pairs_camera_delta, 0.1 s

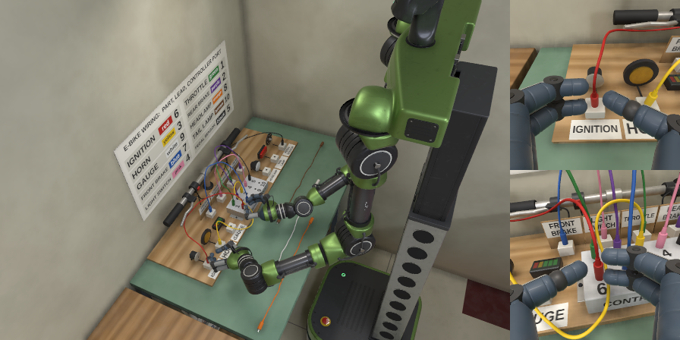R -36 135 1698, -81 -22 54, 54 -63 56, 13, tips 0 -16 130, 12 15 131, -12 15 130. L -149 303 1521, -81 -1 58, 48 -58 66, 13, tips 0 16 130, 12 -14 130, -12 -14 131. Base. Camera 1390, -7 -69 -72

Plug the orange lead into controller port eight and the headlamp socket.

R: position x=+3 y=-4 z=-8 rotation rx=-3.0 ry=-3.3 rz=-5.0 grip=-1 thumb thumb_x=+0 thumb_y=+0 thumb_z=+0 index index_x=+0 index_y=+0 index_z=+0 middle middle_x=+0 middle_y=+0 middle_z=+0 | L: position x=+10 y=-9 z=-18 rotation rx=-1.9 ry=+2.5 rz=-2.9 grip=-1 thumb thumb_x=+0 thumb_y=+0 thumb_z=+0 middle middle_x=+0 middle_y=+0 middle_z=+0 | base forward=+0 left=+0 turn_left=+0.0
